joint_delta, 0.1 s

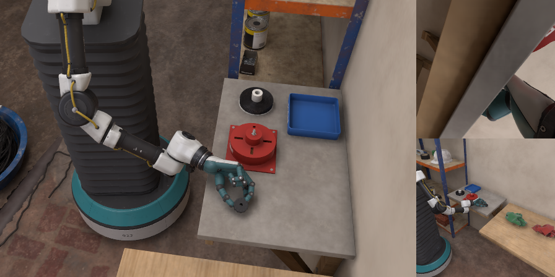R joints -8 36 67 -86 -27 49, 433 -586 886, 27 -95 -18, 96 28 -1, 26, tips 15 25 124, 23 63 125, 6 67 125, -10 41 63, -22 40 56. Torso joints 427. Base. Camera 319 -1198 1884, 3 64 -77, 100 -3 1

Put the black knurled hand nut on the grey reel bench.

R504496487478501520485t501507499i500500501m500494498r500500500l500500500 B500500500
